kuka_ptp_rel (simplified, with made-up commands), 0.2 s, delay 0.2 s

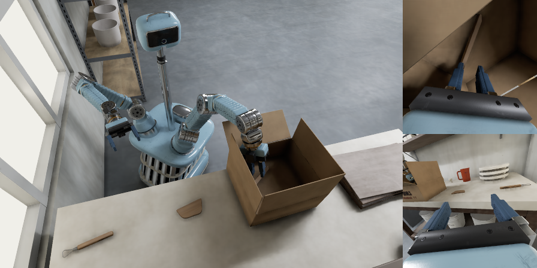R joints 33 31 95 118 47 -15 94, 428 136 94, 47 88 0, 88 -47 1, 94. L joints 27 0 -21 52 162 -86 126, 280 671 85, 20 40 -90, -8 92 39, 31. Torso joints 242. Camera 785 712 860, -56 -32 -77, -50 87 0

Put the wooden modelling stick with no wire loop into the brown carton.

L: GRIP(39.7)
